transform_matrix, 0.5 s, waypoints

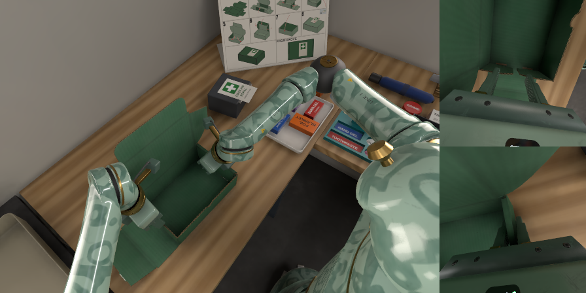R 564 -114 28, 51 -4 -86, -7 -100 0, 16. L 554 115 80, -1 -16 -99, -99 13 -1, 55. Base. Camera 261 198 724, 36 -44 -82, -80 -60 -2
right matrix: 0.857 -0.073 0.510 0.564 -0.063 -0.997 -0.036 -0.114 0.512 -0.001 -0.859 0.028; gripper: 0.016
left matrix: -0.126 -0.992 -0.012 0.554 -0.979 0.127 -0.162 0.115 0.162 -0.009 -0.987 0.080; gripper: 0.055
base: 0.000 0.000 0.000

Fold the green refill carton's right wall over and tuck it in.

right matrix: 0.834 -0.067 0.547 0.568 -0.057 -0.998 -0.036 -0.115 0.548 -0.001 -0.836 0.013
left matrix: -0.124 -0.992 -0.021 0.555 -0.979 0.126 -0.158 0.115 0.159 0.001 -0.987 0.075; gripper: 0.056
base: 0.000 0.000 0.001
